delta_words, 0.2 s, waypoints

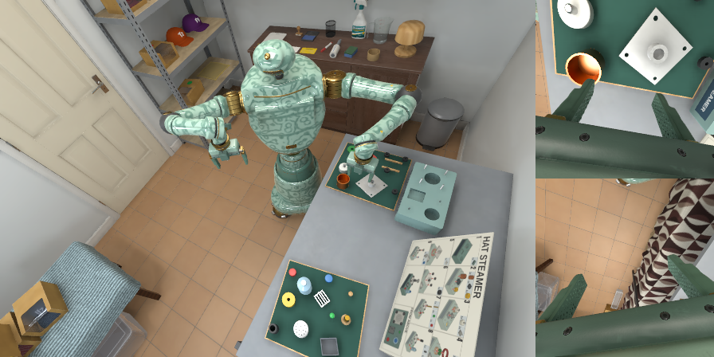R -307 790 636, 0 100 0, 100 0 4, 110. L 218 950 612, 1 100 0, 85 -1 -53, 78. Base. Camera 1072, -16 81 56, 98 19 0

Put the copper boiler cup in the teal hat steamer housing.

R right 0 tipaway 0 L left 40 down 1 away 20 tipaway 0 B500500500
